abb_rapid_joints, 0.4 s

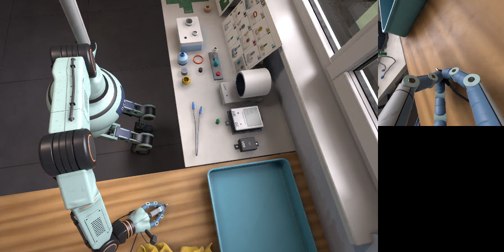R joints 74 64 76 61 72 36, 268 -487 28, 64 38 -67, -58 -33 -74, 3, tips 0 -5 145, 10 4 147, -12 5 147. Torso joints 198. Base. Camera 352 -428 913, 2 33 -94, 100 2 3
MoveAbsJ [74.0,63.8,76.0,60.6,71.8,36.0], vmax, fine, tool0;
g_MoveTo 2.9;
Set_thumb [0.0,-4.6,144.6];
Set_index [10.3,4.0,146.9];
Set_middle [-11.7,4.7,146.6];
Set_torso [198.0];
Set_base [0.0,0.0,0.0];

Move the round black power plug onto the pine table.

MoveAbsJ [73.9,64.6,75.7,60.8,71.5,35.6], vmax, fine, tool0;
g_MoveTo 0.0;
Set_thumb [0.0,-1.2,142.7];
Set_index [-11.8,-2.9,133.9];
Set_middle [10.2,-2.2,133.6];
Set_base [-0.1,0.0,0.0];
